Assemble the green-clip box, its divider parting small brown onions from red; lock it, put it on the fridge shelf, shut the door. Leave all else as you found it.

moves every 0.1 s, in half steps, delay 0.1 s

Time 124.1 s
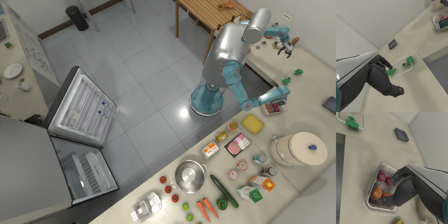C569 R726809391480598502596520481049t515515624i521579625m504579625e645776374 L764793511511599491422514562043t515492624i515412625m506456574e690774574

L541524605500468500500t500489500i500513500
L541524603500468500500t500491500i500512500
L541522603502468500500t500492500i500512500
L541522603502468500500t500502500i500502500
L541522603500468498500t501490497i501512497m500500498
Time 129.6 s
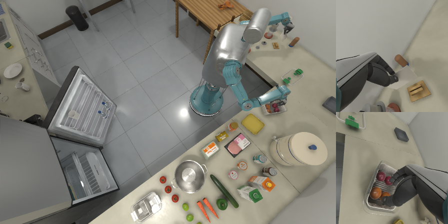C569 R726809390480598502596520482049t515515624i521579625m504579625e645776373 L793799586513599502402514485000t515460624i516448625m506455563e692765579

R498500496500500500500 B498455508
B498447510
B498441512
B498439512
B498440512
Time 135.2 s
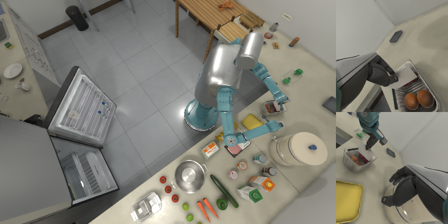C569 R696788329513599503597486521049t515515624i521579625m504579625e603771302 L734805386511599506405512472000t515460624i516448625m506455563e683765447

L502500502
hold
hold
hold
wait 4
L500510502e504496500
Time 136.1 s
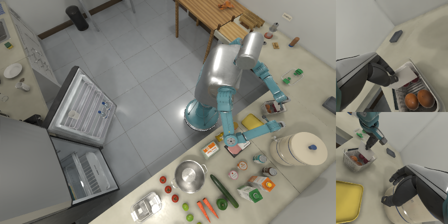C569 R696788329513599503597486521049t515515624i521579625m504579625e603771302 L734805386510599506405512472000t515460624i516448625m506455563e683764447

L500520502502500502500e504496502
L502526502e504496500
L500530498e504494500
L500532500e504492500
L500532500e504494500
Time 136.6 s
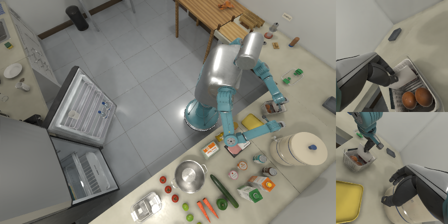C569 R696788329513599503597486521049t515515624i521579625m504579625e603771302 L734811387510599507405511472000t515460624i516448625m506455563e684763447

L500528500e502496500
L500524500e500500498
L500512500e498500500
L500504500
hold
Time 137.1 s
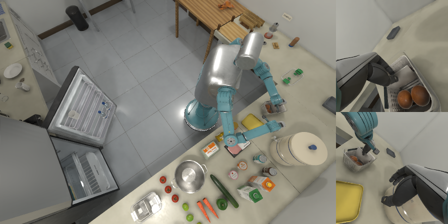C569 R696788329513599503597486521049t515515624i521579625m504579625e603771302 L734817387510599506405511472000t515460624i516448625m506455563e685763447

hold
L500506500
L500512500e500498500
L500518500e502496498
L500518500e500496496
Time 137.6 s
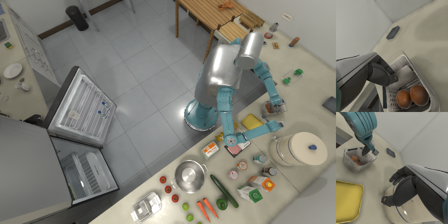C569 R696788329513599503597486521049t515515624i521579625m504579625e603771302 L734819387510599506405511472000t515460624i516448625m506455563e684763447

L500518500e498500498
L500514500e496502498
L500510502
hold
L500500500
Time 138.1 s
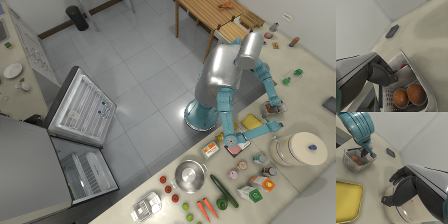C569 R696788329513599503597486521049t515515624i521579625m504579625e603771302 L734822387510599506405511472000t515460624i516448625m506455563e684763446

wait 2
Lt502494498i501506498
Lt500499500i500501500
Lt500501500i500499500
Lt500502500i500499500
Lt500502500i500498500
Lt500503500i500497500
Lt500506500i499493500m500502503
Lt500505500m500503505
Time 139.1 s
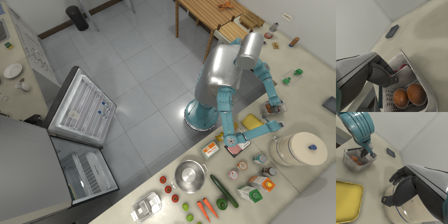C569 R696788329513599503597486521049t515515624i521579625m504579625e603771302 L734822387510599506405511472000t515463625i516445626m506455563e684763446

Lm500501507
hold
Lm500500504
Lm500500502
L500490500m500500502
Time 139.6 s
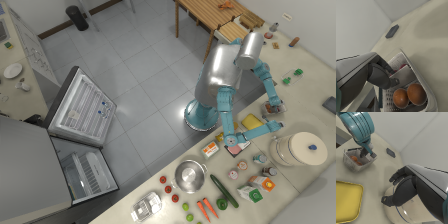C569 R696788329513599503597486521049t515515624i521579625m504579625e603771302 L734822387510599506405511472005t515468624i515438626m506457570e684763446

L500474500m500500502
L502450500m500500502e519474510
L500428500m500499502e527456511
L500424500e525456511
L500442500
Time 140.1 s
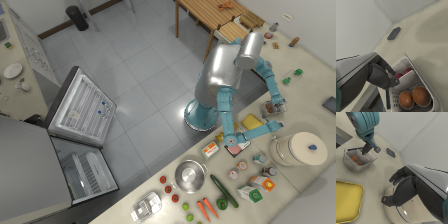C569 R696788329513599503597486521049t515515624i521579625m504579625e603771302 L734813387510599506405511472005t515468624i515438626m507457573e688758448

L500466500
L500482500
hold
hold
hold
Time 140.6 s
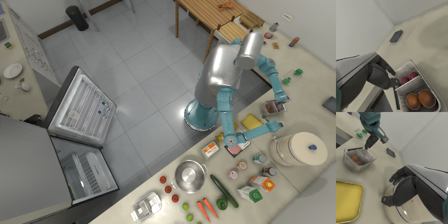C569 R696788329513599503597486521049t515515624i521579625m504579625e603771302 L734804387510599506405511472006t515468624i515438626m507456574e690753449

L500500498
hold
hold
hold
B502502501
B508505504
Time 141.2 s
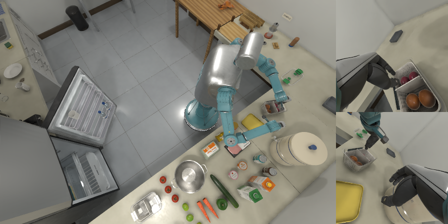C569 R696788329513599503597486521049t515515624i521579625m504579625e603771302 L734804387510599506405511472006t515468624i515438626m507456574e690753448

B516510509
B525515513
B533520517
B540524521
B546527524
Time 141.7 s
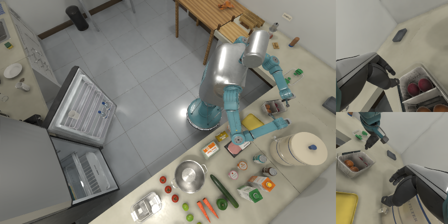C569 R711788336513599504596486525049t515515624i521579625m504579625e619771306 L747804395509599507406511468006t515468624i515438626m507456574e701753455

B551530527
B554533529
B556535530
L500500502 B557535530
B557535530
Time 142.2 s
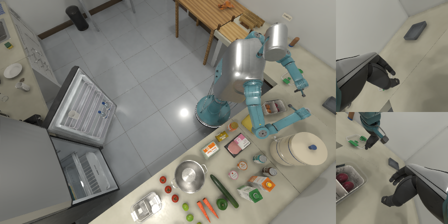C569 R752788358513599505593486535049t515515624i521579625m504579625e664771318 L781804420509599508410511459006t515468624i515438626m507456574e729753475

B555534530
B553532528
B549529526
B543526523
B536522520
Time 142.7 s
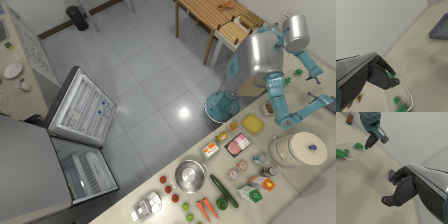C569 R793788385512599506588486545049t515515624i521579625m504579625e709771336 L815804451507599508415511449006t515468624i515438626m507456574e756753500

B530518516
B522513512
R498500498 B514508507
hold
hold
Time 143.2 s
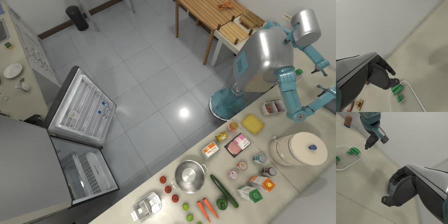C569 R812788401511599507586487550049t515515624i521579625m504579625e731771347 L830804468507599509418511444006t515468624i515438626m507456574e769753513

hold
hold
hold
hold
hold
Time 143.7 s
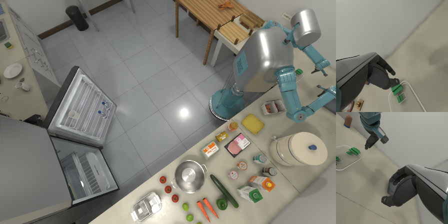C569 R811788401512599507586486550049t515515624i521579625m504579625e730771347 L830804468507599509418511444006t515468624i515438626m507456574e769753513

hold
Lt500505501i500494501m499500504
Lt500518502i499479502m499495522
Lt500533501i502466501m497472544
Lt500538498i505466498m496449545
Lt500529496i506475496m498448528
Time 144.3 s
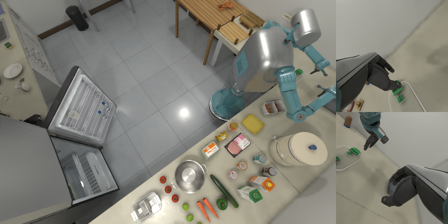C569 R811788401512599507586486550049t515515624i521579625m504579625e731771347 L830804468507599509418511444033t515483627i515419628m505452597e769753513

Lm501463509
Lm502480500
hold
hold
Lm500499500
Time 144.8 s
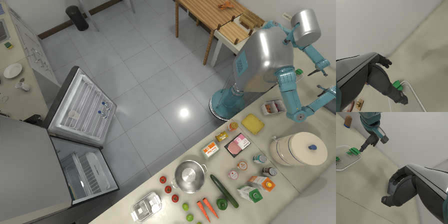C569 R811788401512599507586486550049t515515624i521579625m504579625e731771347 L830804468507599509418511444096t515512623i521395624m504395625e769753513

hold
hold
R497504506500494500500t500496500i500504500m501505500 L500502504500506500500t500490502i500508501m500505500
R495508514498488500500t500490500i500510500m501510500 L501504508500512500500t500489502i500514501m500511500
R489514525498480500500t500489500i500511500m500511500 L503508512500520502500i500514500m500513500
R486516533498472500500 L504510517500528504500t500494500i500505500m500511500
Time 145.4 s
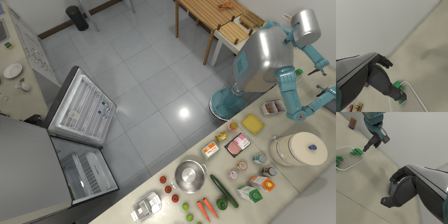C569 R811789403511599507583487555061t515509624i521585626m504585625e731771347 L830804469508599509414511449086t515504624i521405625m504401625e769754515

R484520539498466502500 L506512521500534504500t500496500i500502500m500505500
R484522541498464502500m500501500 L506514523500536502500t500496500m500503500
R483524542496464500500 L504514523500536502500t500498500i500503500
R483522542496464500500 L504514523498536504500t500494500i500506500m500503500
R481522542498462502500 L506514523498538504500t500498500i500502500m500501500
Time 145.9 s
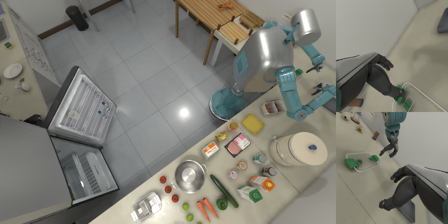C569 R806795413509599507562489578072t515503624i521590625m504590625e733772350 L831808474507600506403508478073t515498624i521410625m504409625e768755529

R481524542498462502500 L507514525500538504500i500498500e493492552
R483522542498464500500 L506514523500536504500m500499500e493490548
R481522542496464500500 L506512523498536502500t500501500e491492543
R481524542496464502500 L506512523498536502500
R483522542496464502500 L506512523500536504500
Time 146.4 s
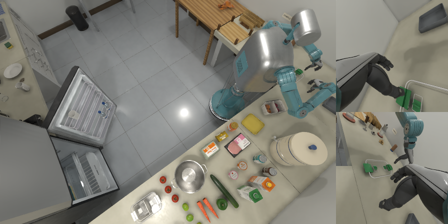C569 R801801424506600507532492594072t515503624i521590625m504590625e738774356 L833811480506600503401505512072t515496625i521410625m504410625e766754542

R481524542498462502500 L506514523500538504500
R484522541498462500500 L506514523500538504500
R483522542498464500500 L506514523500536504500
R483522542496464500500 L506514523500536504500
R481524542496464500500 L506514523500536502500
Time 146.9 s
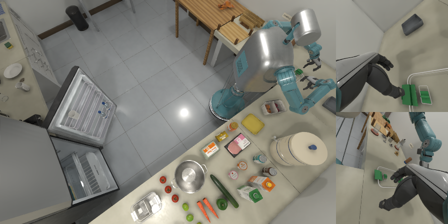C569 R797807435503600506499494600072t515503624i521590625m504590625e745776364 L834815486503600502410502544072t515496625i521409625m504410625e764752549

R481522542496464502500 L506514523498538502500
R481522542498464502500 L506512523500538504500
R483522542498464500500 L506516523500536504500
R481524542496464500500 L506528519500534502500
R481524542496462500500 L504542517500530502500
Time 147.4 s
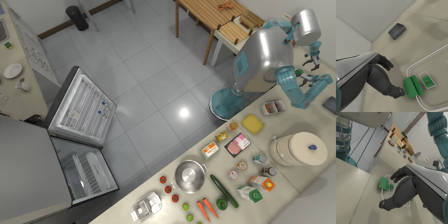C569 R792813447501600503466497594072t515503624i521590625m504590625e751776375 L835819492501600500430500571072t515496625i521409625m504410625e763752551

R483522542496462502500 L503542508500518500500
R483524542498464502500 L500536502
R484536539498468500500 L498522500500502500500
R487548531498474500500 L500510500
R492546517498484500500
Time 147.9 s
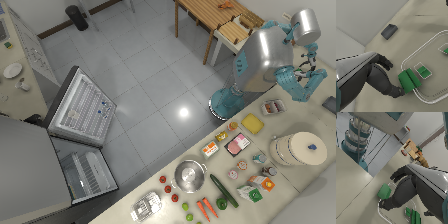C569 R788821457500600501438499578072t515503624i521590625m504590625e756776389 L836828493500600500438500579072t515496625i521409625m504410625e763758546

R497538508
R500522500
R500510500
hold
hold
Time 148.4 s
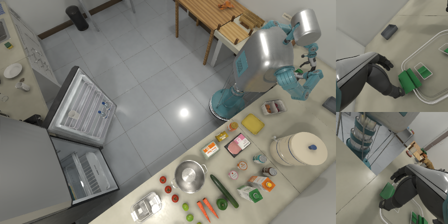C569 R787828459500600500434500575072t515503624i521590625m504590625e756777394 L836828493500600500438500579072t515496625i521409625m504410625e763758546

hold
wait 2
R494500503 L493500505e499492512
R489500507 L489500511
R489500511 L487500513500498500500
R491500509500498500500 L489500509
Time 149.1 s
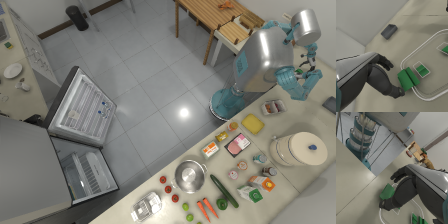C569 R786828460500600500434500575072t515503624i521590625m504590625e756778394 L834828495500600500438500578072t515496625i521409625m504410625e763757548

R493500505 L493500505
L498500502
hold
R500500502
hold
hold
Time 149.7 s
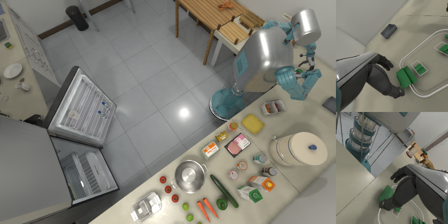C569 R784828461500600500434500575072t515503624i521590625m504590625e755778394 L833828496500600500437500578072t515496625i521409625m504410625e762757550

hold
R500510500 L498512500
R498524500 L498524502
R498536500 L500536502
R500538500 L500540500
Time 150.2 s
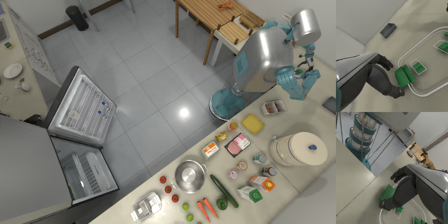C569 R784831461500600500434500575072t515503624i521590625m504590625e755779395 L833831496500600500437500578072t515496625i521409625m504410625e761758550

R500536500 L500536500
R500528500 L498528500
R504516502 L496516496
R509506507 L491506493
R513500509 L489500493
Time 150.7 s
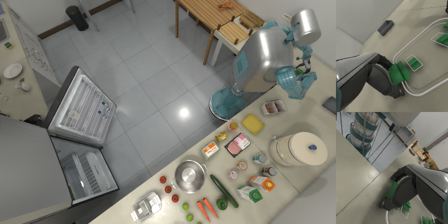C569 R785838461500600500434500575072t515503624i521590625m504590625e754780397 L832838495500600500437500578072t515496625i521409625m504410625e761763546

R511500509 L489500493
R508500505 L492500495
Lt501501500i501501500
R504498502t498500500 Lt502501500i502501500
hold
Rt497500500 Lt503501500i503501500
R504492500m498498500 L496494496
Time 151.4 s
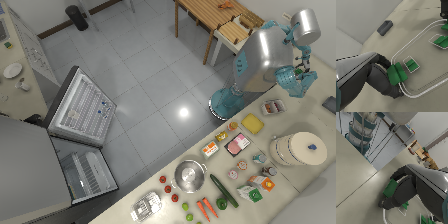C569 R786838463500600500433500575072t517504624i521590625m505591625e755779400 L831838495500600500437500578072t513496624i520409625m504410625e760762547

R504480500 L496482496i503502501
R504460502t496499500 L494464495t503501500
R504442502 L494444495e505464527
R504428500 L494430495t504501500
R504420500t495499499m498497500 L494424495
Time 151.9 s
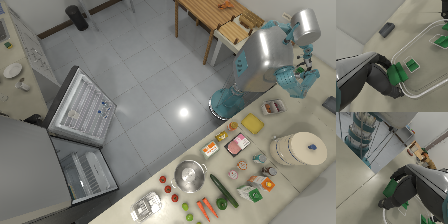C569 R786831463500600500433500574072t517504625i521590625m505591625e756778398 L831831495501600500437500578072t514497624i521409626m504410625e761758551

R504420502 L494424495i502502500
R506422503t498502500i500498500m499498500 L496424496
R504432502t499509500i500494500m500496499 L494434495
R504448502 L494452495
R504470500t498505500i500497500m499496500 L494472495
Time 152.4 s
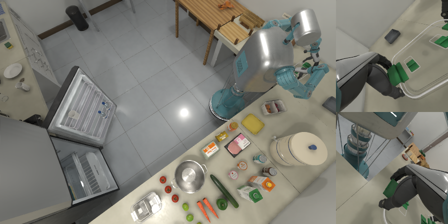C569 R786812463500600500433500574070t517505625i521588625m505592625e759773395 L831812495501600500437500578073t515497624i521410626m504410625e761749557

R504484500t498502500i500501500m499496500 L496486496t504500500
Rt497500500i500503500m499496500 Li502501500
Rt497499500m499497500
R504498502i500502500 Lt504499500
Rt497499500i500502500 B499500499
Lt503499500 B497501492
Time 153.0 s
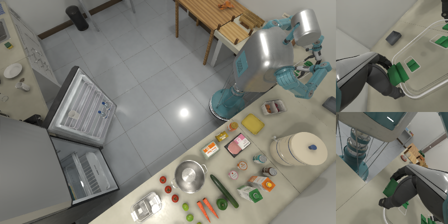C569 R786808463500600500433500575069t518506625i521588625m506593625e760772395 L831808495501600500437500578073t515497624i521410625m504410625e762747558

Rt497499500m498497500 B493502478
B488504461
B484506448
B481507439
B479508433
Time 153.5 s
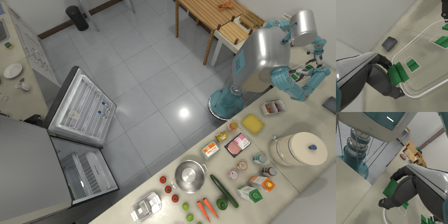C569 R781808453500600500442500581070t518505625i521589626m506592625e748772389 L829808480500600500446500584072t515497624i521410625m504410625e767747550

Lt503500501 B479508431
B480508434
Li501501500 B482507441
B485505452
Lt502500500i500502500 B489503465
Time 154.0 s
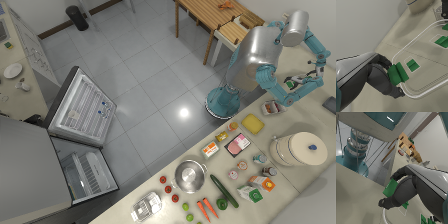C569 R765808433500600500464500593070t518505625i521589626m506592625e717772379 L818808448501600500468500595073t515497625i521410625m504410625e775747531

Lt501495500i500505500m500502500 B494502480
Lt501490500i500508500m500504500
Lt501487500i500509500m500505500
Lt502491500i501506501m500502500
Rt497502500i500497500m499496500 Lt502497500i501502500
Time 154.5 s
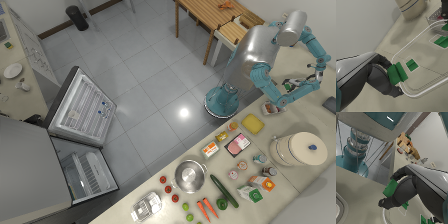C569 R760808429500600500470500596070t518505625i521589626m505592625e708772378 L814808439500600500475500597064t513491625i520413625m504413625e777747525

L494500497t502497500i501505500m500503500
Lt502499500i501505500
Lt502500500i501504500m500502500
Lm500501500
Rt497499500i500503500m499499500 Li501502500
Lt503499500
R502498498 L494500497t502500500
R493496489t497501500m499498500e494494483 L485498488
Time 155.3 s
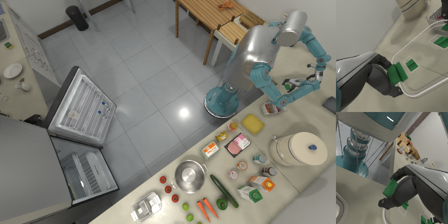C569 R760808429500600500470500595070t518504625i521588626m505591625e708772378 L814808439500600500475500597063t513492625i520414625m504415625e777747525

R482494478t498505500i500498500m499497500e486490464 L472494475
R462494456t498509500i500495500m499496500e465498446 L453494453
R442496436500502500500t498511500i500492500m499493500e444506436 L435498435
R430496422t497507500i500495500 L422500419
R426496418t497499500i500502500m499497500 L417498415
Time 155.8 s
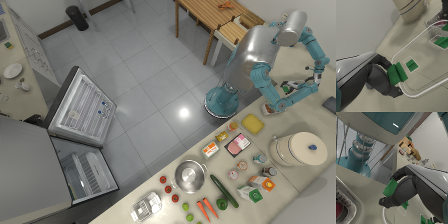C569 R752808420500600500471500596063t518510625i521585626m505591626e701772368 L806808431500600500475500597064t513493624i520414625m504415625e777746521

R424498416500502500500t498500499i500499500m499494499 L415498413500504502500
R422498415t498500499i500499500 L415498413
R422498415t498500500i500499500m499495500 L413500412e488504424
R422498415500502500500t498500500m499495500 L413500412e482502422
R422498415 L413498412e477504417
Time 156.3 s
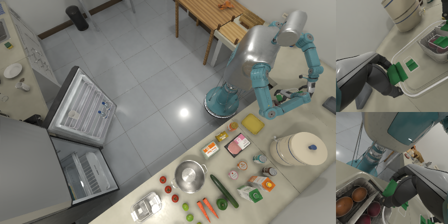C569 R732807399500600500471500596060t517511624i521582626m505589625e678771351 L786807409500600500476500597064t513493624i519414625m504415625e775748504

R424498416 L413498412e469506416
R426498420500502500500 L416500417e464506418
R431500426t498500500 L421502425e462506426
R453512453 L441512453
R478522484 L466522482
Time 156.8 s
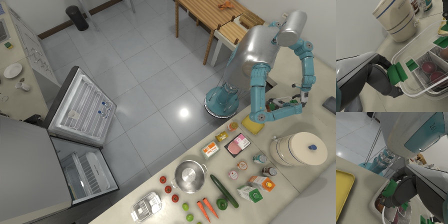C569 R712807378500600500472500596061t517510625i521583626m506588626e654762341 L766807388500600501476499597064t513493624i519414625m504415625e767749483

R494518501 L484520498
R500508502 L488510501
L490502499498504500500
hold
hold
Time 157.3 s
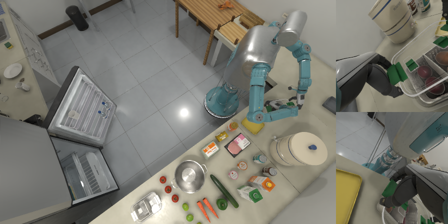C569 R708811376499600500472500596061t517509625i521583626m506588626e650761341 L762811386500600500476500597064t513493624i519414625m504415625e766751481

hold
hold
R501504512 L491504509
R499508524500504498500 L488508519
R499510532 L489512527500504502500
R499512532 L489514527
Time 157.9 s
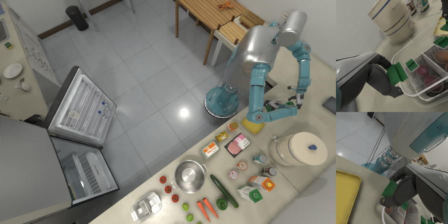C569 R708812378500600500473500596061t517509625i521583626m506588626e650761341 L762812388501600500477500597064t513493624i519414625m504415625e766752483

R500514520 L490516517
R501514508500502500500 L491516507
R504514502 L492514501
R504512500 L494512499t502503500i502496500m500496500
Rt498495500i500506500m498502500 L494510499
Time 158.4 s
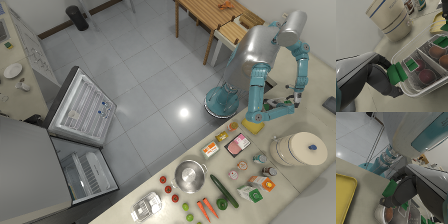C569 R707816383499600500473500596061t517510625i521583626m506588626e650764342 L761815392500600500478501597064t513493624i519414625m504415625e767754487

Lt502499500i502502500m500501500
R504502498 Lt502501500i502498500m500497500
hold
hold
R504502502 L492504501
